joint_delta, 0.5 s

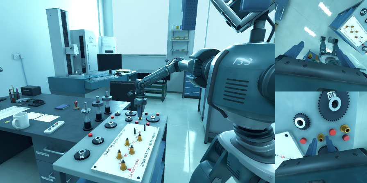R joints 93 96 -117 107 -98 67 -142, 310 -499 34, 0 0 -100, -44 -90 0, 30. L joints -11 141 47 96 144 -104 40, 341 239 492, 0 0 -100, 0 -100 0, 110. Torso joints 416. Base. Camera 462 427 445, -14 -96 -26, -99 14 0

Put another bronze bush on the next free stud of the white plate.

R491493493494498483502470 B500500500
